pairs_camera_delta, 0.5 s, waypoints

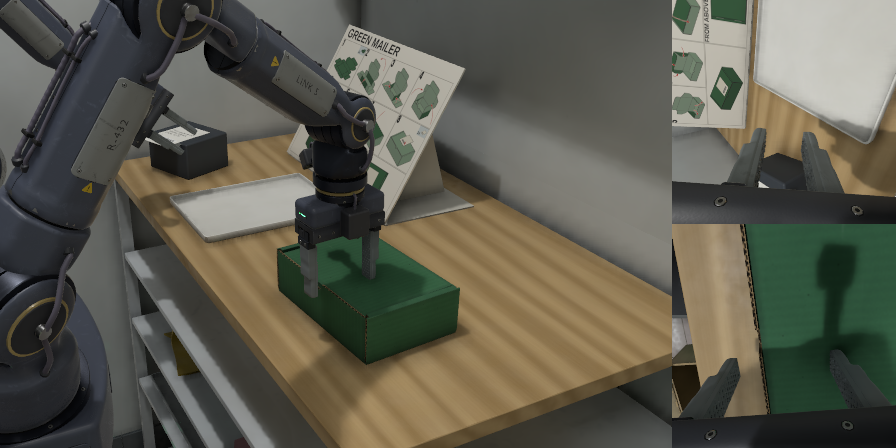R 6 72 1119, 1 91 42, 84 -23 49, 82. L -275 -153 1488, 61 41 68, -55 83 0, 32. Base. Camera 1411, 0 -91 -42

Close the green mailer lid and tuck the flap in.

R: position x=+0 y=+1 z=+0 rotation rx=-0.1 ry=+0.0 rz=+0.2 | L: position x=-82 y=-33 z=+89 rotation rx=+7.2 ry=-9.1 rz=-14.9 | base forward=+0 left=+0 turn_left=+0.0
